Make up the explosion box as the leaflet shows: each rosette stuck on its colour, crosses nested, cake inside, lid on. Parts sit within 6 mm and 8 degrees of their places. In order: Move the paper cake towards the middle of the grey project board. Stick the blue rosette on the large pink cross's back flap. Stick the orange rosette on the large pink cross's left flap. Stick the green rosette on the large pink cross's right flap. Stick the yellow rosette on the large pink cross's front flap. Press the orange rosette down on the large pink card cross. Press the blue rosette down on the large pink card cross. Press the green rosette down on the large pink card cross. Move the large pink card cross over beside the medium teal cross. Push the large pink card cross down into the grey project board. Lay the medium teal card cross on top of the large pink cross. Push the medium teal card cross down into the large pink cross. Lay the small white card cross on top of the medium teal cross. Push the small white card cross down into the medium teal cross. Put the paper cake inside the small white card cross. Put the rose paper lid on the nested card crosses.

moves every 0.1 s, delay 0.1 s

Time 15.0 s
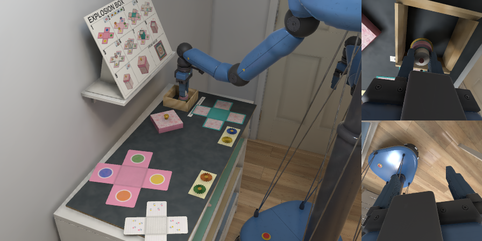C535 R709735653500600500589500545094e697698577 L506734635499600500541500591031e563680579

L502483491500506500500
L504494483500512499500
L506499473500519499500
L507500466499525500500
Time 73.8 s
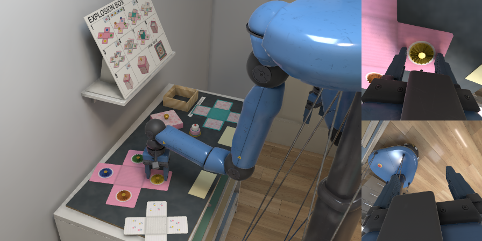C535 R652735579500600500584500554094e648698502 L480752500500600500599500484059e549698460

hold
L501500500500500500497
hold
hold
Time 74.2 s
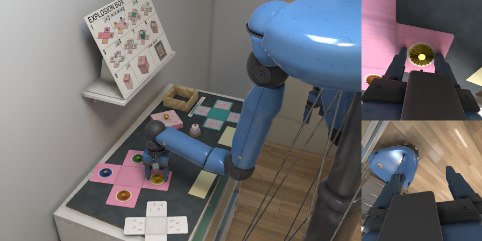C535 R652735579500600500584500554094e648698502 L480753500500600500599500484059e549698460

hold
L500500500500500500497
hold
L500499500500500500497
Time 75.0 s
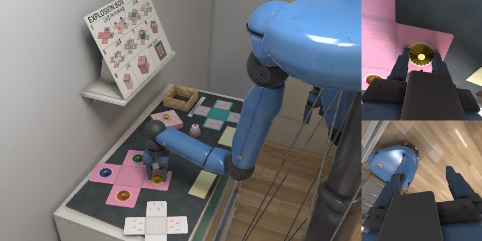C535 R652735579500600500584500554094e648698502 L480753500500600500599500484047e549698460

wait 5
L500498500
L500496500
L500494500
L500492500
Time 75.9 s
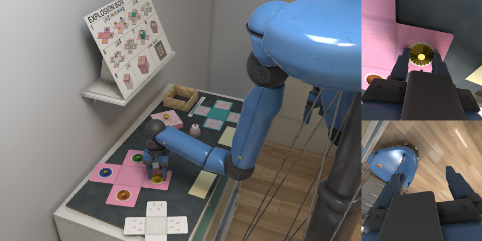C535 R652735579500600500584500554094e648698502 L480751500500600500599500484047e549698460

L500490500
L500489499
L499488499
L500487500
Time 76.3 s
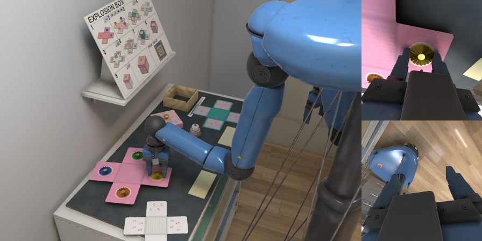C535 R652735579500600500584500554094e648698502 L480746500500600500599500484047e549698460

L500488501
L500492500
L500495500
hold
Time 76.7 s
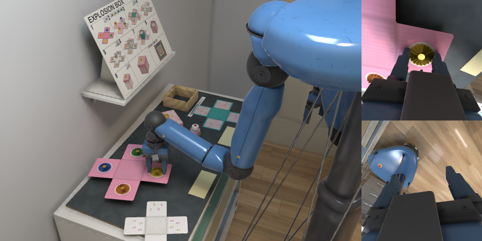C535 R652735579500600500584500554094e648698502 L480743500500600500599500484047e548698461

L500500500
hold
hold
hold
L500492500
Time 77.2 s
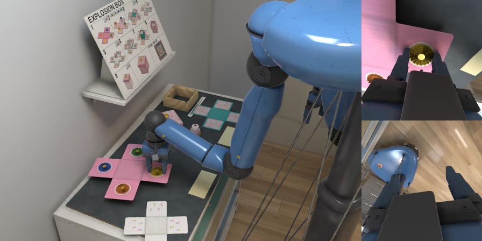C535 R652735579500600500584500554094e648698502 L480743500500600500599500484047e548698461

L499484500501500502500
L499476500502500503500
L500471500502500503500
L499474501502500503500
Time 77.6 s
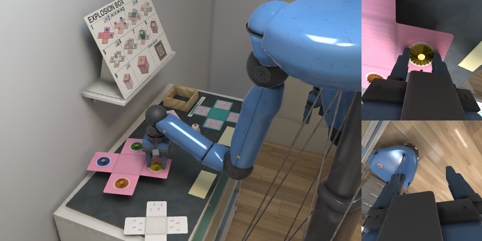C535 R652735579500600500584500554094e648698502 L480733500496600503599504484047e548698461

L499481501501500502500
L500490500500500501500
L500497500
hold
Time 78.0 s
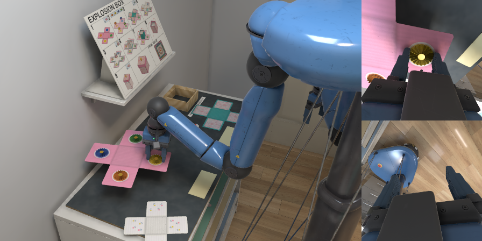C535 R652735579500600500584500554094e648698502 L479728500494600503599506484047e547698461

hold
hold
B501498500
B505492500
B512484500
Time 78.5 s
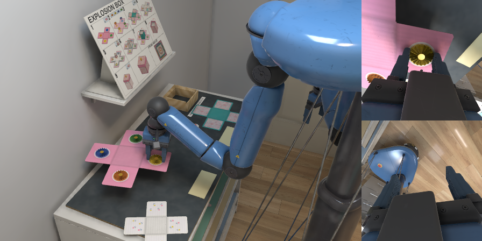C535 R652735579500600500584500554094e648698503 L480728501495600504599506484047e548698463

B518474500
B524466499
B528459499
B532454499
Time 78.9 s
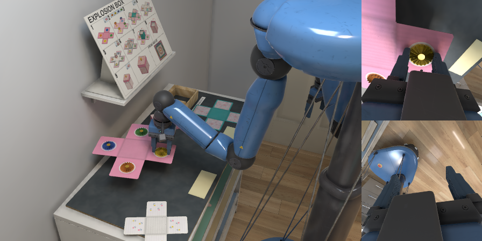C535 R659735596500600500584500554094e655698519 L486728517495600504599506484047e554698479

B534450500
B536448499
B536448499
B537448499
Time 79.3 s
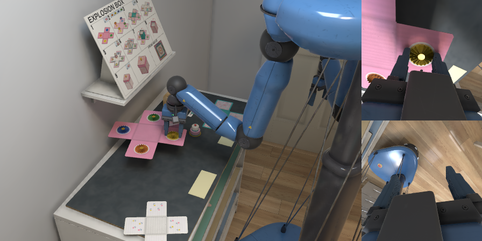C535 R669735618500600500584500554094e663698538 L496728541494600503598506484047e562698498

B535449500
B533452499
B529458499
B526464499
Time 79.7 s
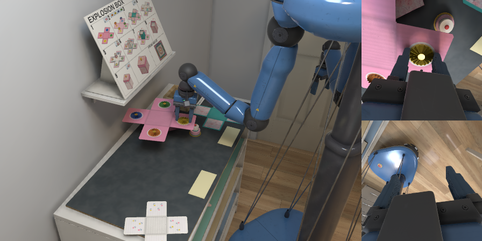C535 R681735647500600500584500554094e676698569 L508728569494600503598506484047e575698529

B520471500
B515478500
B509487500
L499500497
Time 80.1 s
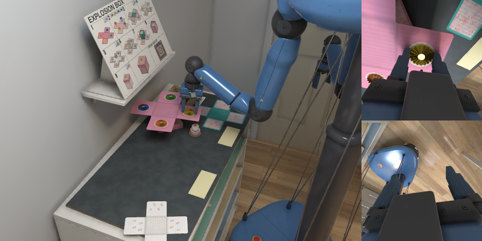C535 R686735658500600500584500554094e680698581 L512728581494600503598506483047e580698541

hold
hold
hold
hold
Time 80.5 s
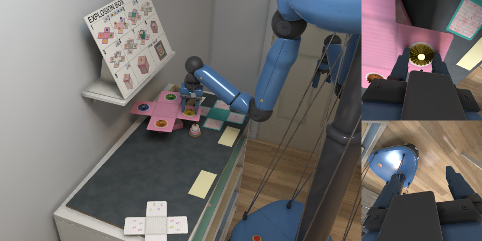C535 R685735656500600500584500554094e680698580 L512728579495600504598506484047e580698540

hold
B500500500
hold
hold
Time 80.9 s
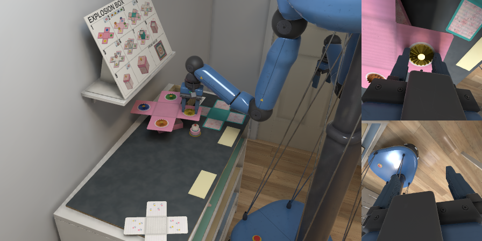C535 R686735657500600500584500554094e680698580 L512728580494600503598506483047e580698540

L502500505500501500500
L505501515500502500500
L509501525500504500500
L513502534499506499500
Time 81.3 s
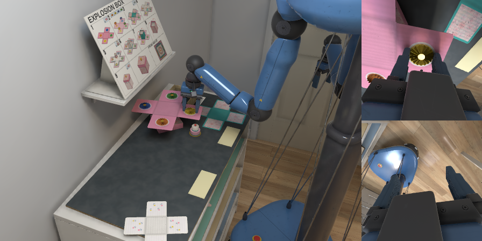C535 R685735657500600500584500554094e680698580 L514728586495600503598506480047e579698542

L516502541499507498500
L517502545499508498500
L517503546499508498500
L517503545499507498500
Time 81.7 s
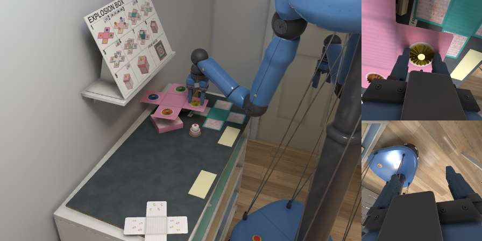C535 R685735657500600500584500554094e680698580 L522730605498600501595502469047e575696550

L515502541500507499500
L513501536500506499500
L510501527500504499500
L507501518500503499500
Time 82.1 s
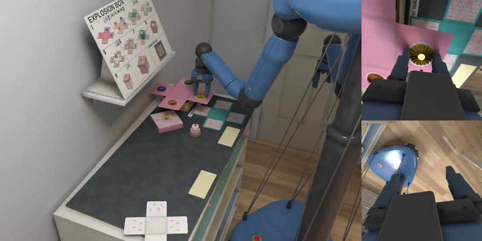C535 R685735657500600500584500554094e680698580 L528730621500600500592500461047e573694559

L504500508
hold
hold
hold
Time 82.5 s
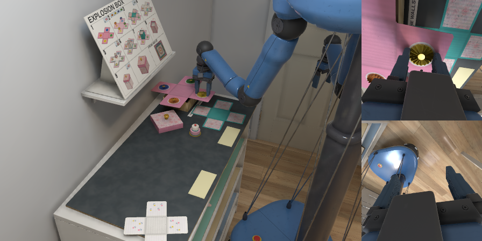C535 R685735657500600500584500554094e680698580 L529731623500600500591500459047e572693560

hold
L498503506
L496507511
L495510512
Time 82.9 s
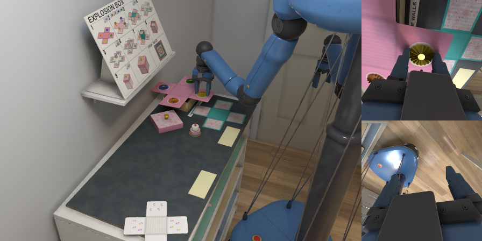C535 R685735657500600500584500554094e680698580 L528732626500600500591500459047e572692562

L496512511500501500500
L498513507
L499511502500500501511
L500506499
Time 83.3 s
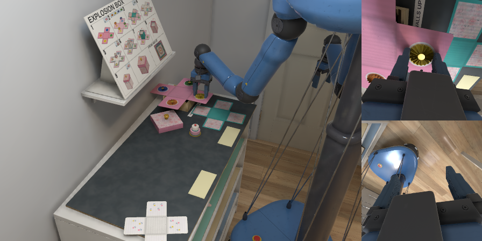C535 R685735657500600500584500554094e680698580 L527738629500600500591500458047e571692563

hold
L500500500
hold
hold
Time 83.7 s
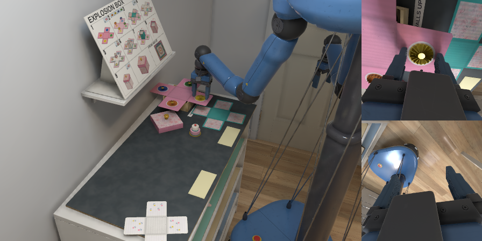C535 R685735657500600500584500554094e680698580 L527738629500600500591500459058e571692563

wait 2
L499494500
L496490502
L488492506
L479497510500500500497
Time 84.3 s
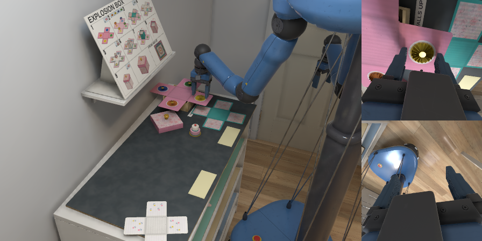C535 R685735657500600500584500554094e680698580 L525736630500600500591500459058e569691565

L472500513
L468500515
L468500515
L471500514
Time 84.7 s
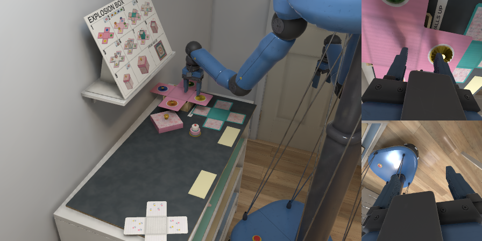C535 R685735657500600500584500554094e680698580 L513736636500600500591500459055e560684574

L477500511
L485499508
L493499504
hold
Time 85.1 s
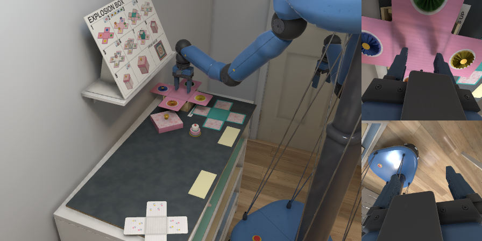C535 R685735657500600500584500554094e680698580 L504736640500600500591500459055e554679578

L500500499
hold
hold
L500502500499500499500
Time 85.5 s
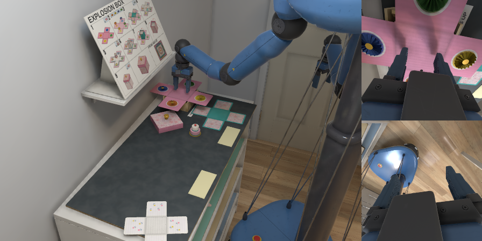C535 R685735657500600500584500554094e680698580 L504736640500600500591500459055e554679578

L500504500498500499500
L500505500498500499500
L500505500498500499500
L501505500498500499500
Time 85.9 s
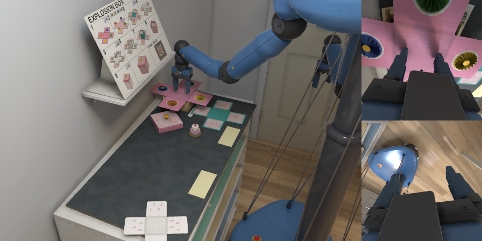C535 R685735657500600500584500554094e680698580 L504738640501600497591498459055e553678579

L501505500498500499500
L499505499498500498500
L498504499498500498500
L497505499498499498500
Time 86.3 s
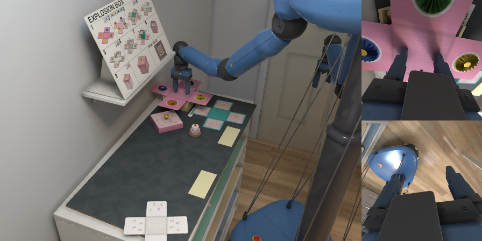C535 R686735657500600500584500554094e680698580 L504739640504600494591494459055e551675582

L496507500497499497500
L497509499496500497500
L500510498495500498500
L502512497494500499500
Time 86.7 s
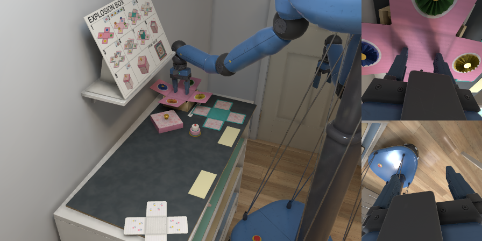C535 R686735657500600500584500554094e680698580 L503739640506599490591491459054e549671585

L503514497493500499500
L504516497494500498500
L504514499499500496500
L504512501504499495500
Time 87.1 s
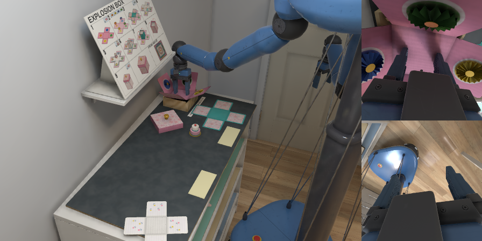C535 R686735657500600500584500554094e680698580 L504741641507599486591488459055e548668587

L504511503506499494500
L504510504506499494500
L502511503506499496500
L501511502506500497500
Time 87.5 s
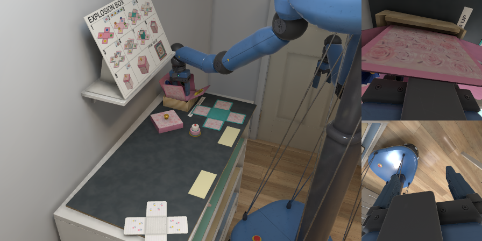C535 R685735657500600500584500554094e680698580 L504743641512599495591487460055e547670585

L499510502506500498500
L498510501506499498500
L499509501506499499500
L500509500503500503500
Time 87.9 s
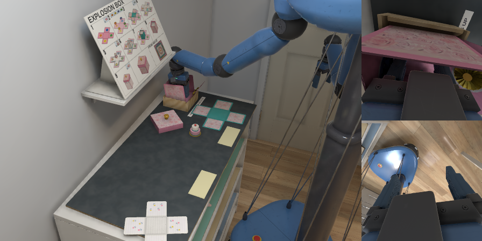C535 R686735657500600500584500554094e680698580 L503745642514599504590488459055e547673582

L500510500500500505500
L501511500499500507500
L501508499499500507500
L500505499499500505500
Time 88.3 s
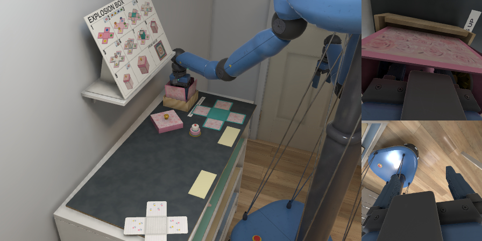C535 R685735657500600500584500554094e680698580 L503747642506600502591495459055e550675581

L499505498499500503500
L499506499499500502500
L499506499499500502500
L498506500499500502500
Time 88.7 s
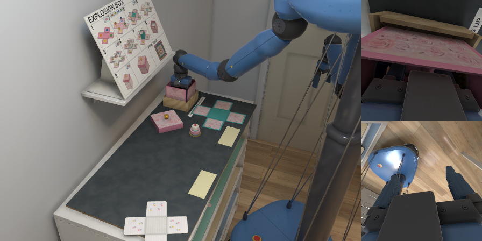C535 R685735657500600500584500554094e680698580 L503750641501600501591499459055e552676580

L499506500
L500506500
L500506499
L500505499
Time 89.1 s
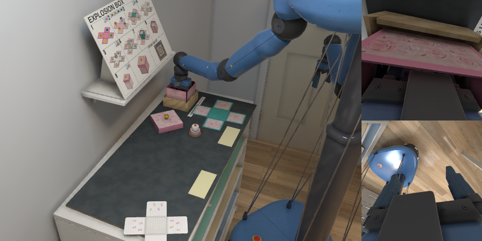C535 R685735657500600500584500554094e680698580 L503753641501600500591500459055e552676581

L500504500
L500503500
hold
hold
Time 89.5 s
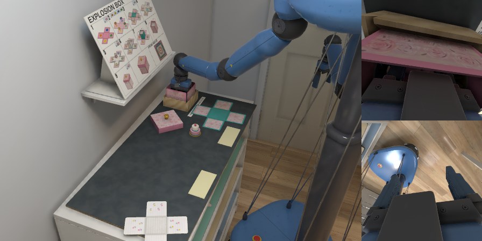C535 R686735657500600500584500554094e680698580 L503753641500600500591500459055e552675581

L500501500
L500495500
L500487500
L500476500
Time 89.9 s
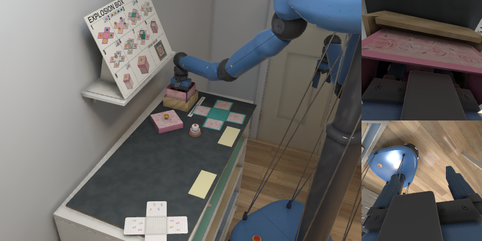C535 R685735657500600500584500554094e680698580 L502752641500600500591500459055e552676581

L501467500
L501463499
L500462499
L499463500
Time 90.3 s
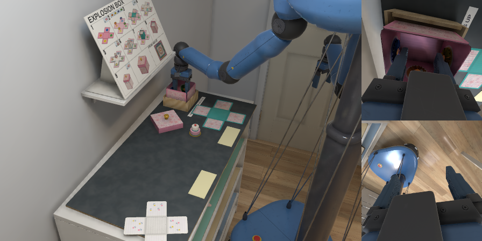C535 R685735657500600500584500554094e680698580 L503735641500600500591500459055e553678579

L499466500
L500473500
L500482500
L501491500
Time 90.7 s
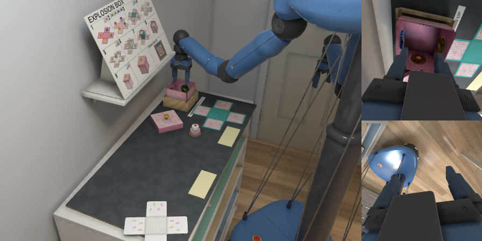C535 R685735657500600500584500554094e680698580 L502723641500600500591500459055e552677580

hold
hold
L499500500
L500500500500499500503
L506500497500496500500
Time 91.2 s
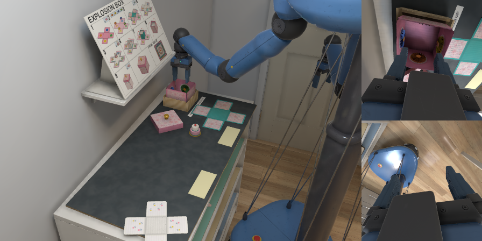C535 R685735657500600500584500554094e680698580 L502722641501600500591499459055e552677580

L514499494500491500512
L524500490500484500500
L532500487500479500518
L539502484500475500500
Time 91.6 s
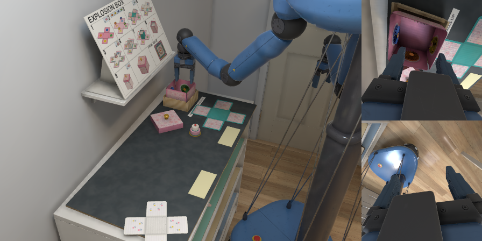C535 R685735657500600500584500554094e680698580 L510722638500600500597500477074e559683575

L541505482500472500507
L542509481500471500500
L542512480500471500504
L541515479500471499500
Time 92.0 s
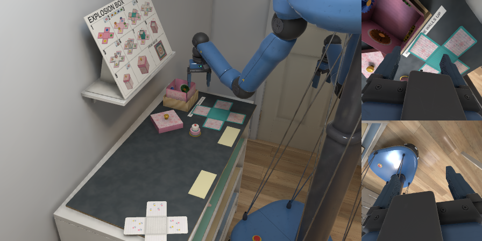C535 R685735657500600500584500554094e680698580 L529725630499600501598500519086e572692564

L541517477499471499500
L540519477499471499500
L540521477500471499505
L540522477500471499500
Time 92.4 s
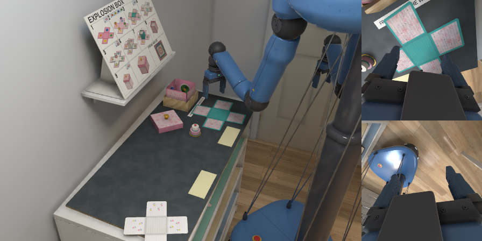C535 R685735657500600500584500554094e680698580 L547733620500600500580500560091e583697549

L540522477500471499500
L537520479500473500500
L532518482500477500503
L524513486500483499500
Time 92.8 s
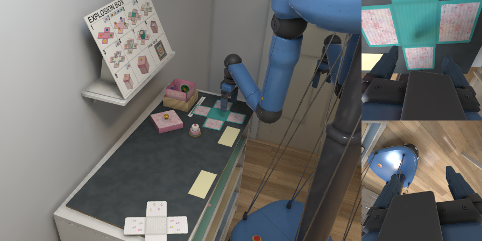C535 R685735657500600500584500554094e680698580 L564743610500600500548500588094e590699534

L516509491500488499500
L507505496
L502501499500498500500
hold
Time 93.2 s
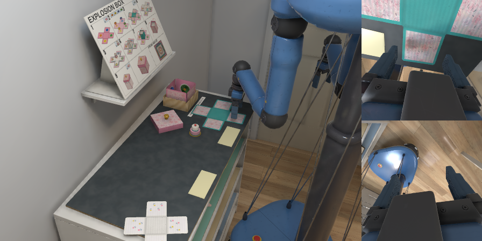C535 R685735657500600500584500554094e680698580 L569746606500600500535500594094e591699530

hold
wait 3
L500500501
hold
hold
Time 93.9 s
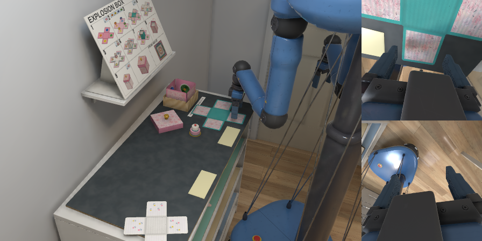C535 R685735657500600500584500554094e680698580 L570746606500600500534500594094e591699530

hold
L500508499
L500516499
L500517499
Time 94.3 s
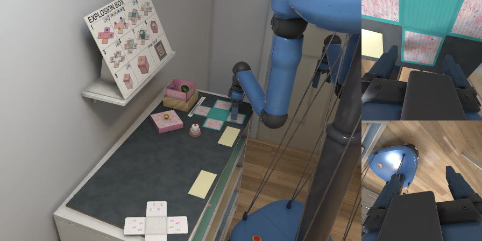C535 R685735657500600500584500554094e680698580 L570749606500600500534500594094e592699530

L500515499
L500509499500501500500
hold
L500500500500500500500
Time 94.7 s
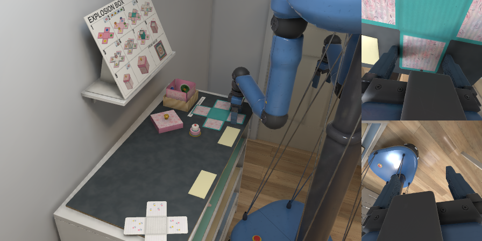C535 R685735657500600500584500554094e680698580 L570754606500600500535500594094e592699529

L500500500500500500497
hold
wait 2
L500499500500500500497
hold
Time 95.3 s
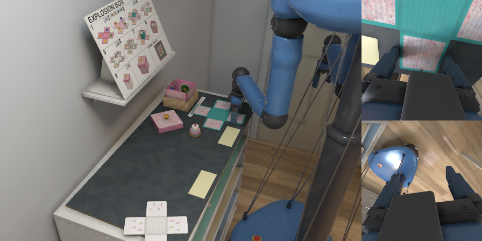C535 R685735657500600500584500554094e680698580 L570754606500600500535500594089e592699529

L500500500500500500497
hold
L500500500500500500497
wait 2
L500495500500500500496
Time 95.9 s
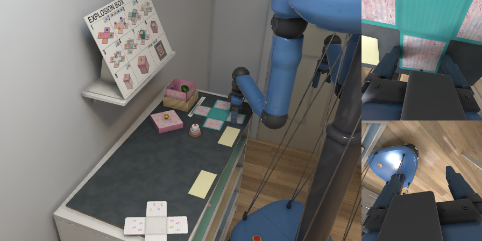C535 R685735657500600500584500554094e680698580 L570754606500600500535500594087e592699529

L500489500500500500508
L503481501500500500497
L504482502
L502491501
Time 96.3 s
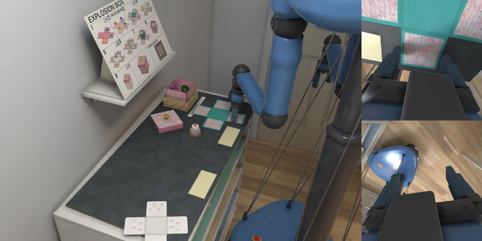C535 R685735657500600500584500554094e680698580 L570748607500600500535500594085e591699530

hold
L500500500500500500497
hold
L500500500500500500497
